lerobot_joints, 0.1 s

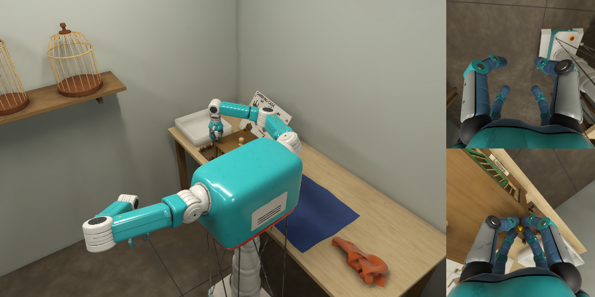R joints 73 43 -59 70 80 -95 43, 567 -250 231, 1 0 -100, 100 -7 1, 11, tips 0 -12 122, 11 0 123, 0 12 122, -14 0 123. L joints 1 102 -24 136 -100 66 0, 253 428 162, 0 2 -100, 69 -72 -1, 60, tips 0 37 123, 36 0 123, 0 -36 123, -37 0 123. Torso joints 531. Base. Camera -769 700 1353, 65 -48 -59, -61 -79 -2
{"right_j1.pos": 72.9, "right_j2.pos": 43.1, "right_j3.pos": -58.8, "right_j4.pos": 70.0, "right_j5.pos": 79.9, "right_j6.pos": -94.5, "right_j7.pos": 43.0, "right_grip.pos": 9, "right_thumb_x.pos": 0.0, "right_thumb_y.pos": -12.4, "right_thumb_z.pos": 121.9, "right_index_x.pos": 11.1, "right_index_y.pos": 0.0, "right_index_z.pos": 122.7, "right_middle_x.pos": 0.0, "right_middle_y.pos": 12.4, "right_middle_z.pos": 122.0, "right_ring_x.pos": -13.6, "right_ring_y.pos": 0.0, "right_ring_z.pos": 122.6, "left_j1.pos": 1.2, "left_j2.pos": 101.8, "left_j3.pos": -24.4, "left_j4.pos": 136.0, "left_j5.pos": -99.7, "left_j6.pos": 65.8, "left_j7.pos": -0.1, "left_grip.pos": 47, "left_thumb_x.pos": 0.0, "left_thumb_y.pos": 36.6, "left_thumb_z.pos": 123.3, "left_index_x.pos": 36.4, "left_index_y.pos": 0.0, "left_index_z.pos": 123.2, "left_middle_x.pos": 0.0, "left_middle_y.pos": -36.4, "left_middle_z.pos": 122.8, "left_ring_x.pos": -36.8, "left_ring_y.pos": 0.0, "left_ring_z.pos": 123.0, "t1.pos": 531.0, "forward.pos": 0.0, "left.pos": 0.0, "turn_left.pos": 0.0}

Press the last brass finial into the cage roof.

{"right_j1.pos": 72.6, "right_j2.pos": 43.0, "right_j3.pos": -58.9, "right_j4.pos": 69.8, "right_j5.pos": 79.8, "right_j6.pos": -94.3, "right_j7.pos": 42.9, "right_grip.pos": 0, "right_thumb_x.pos": -1.0, "right_thumb_y.pos": 8.6, "right_thumb_z.pos": 107.9, "right_index_x.pos": -15.8, "right_index_y.pos": -3.0, "right_index_z.pos": 103.3, "right_middle_x.pos": -3.0, "right_middle_y.pos": -14.7, "right_middle_z.pos": 102.0, "right_ring_x.pos": 17.4, "right_ring_y.pos": -3.0, "right_ring_z.pos": 100.1, "left_j1.pos": 1.2, "left_j2.pos": 101.7, "left_j3.pos": -24.4, "left_j4.pos": 136.0, "left_j5.pos": -99.7, "left_j6.pos": 65.9, "left_j7.pos": -0.1, "left_grip.pos": 48, "left_thumb_x.pos": 0.0, "left_thumb_y.pos": 37.2, "left_thumb_z.pos": 122.7, "left_index_x.pos": 36.6, "left_index_y.pos": 0.0, "left_index_z.pos": 123.1, "left_middle_x.pos": 0.0, "left_middle_y.pos": -36.8, "left_middle_z.pos": 122.9, "left_ring_x.pos": -37.1, "left_ring_y.pos": 0.0, "left_ring_z.pos": 123.0, "t1.pos": 531.0, "forward.pos": -0.2, "left.pos": 0.0, "turn_left.pos": 0.0}
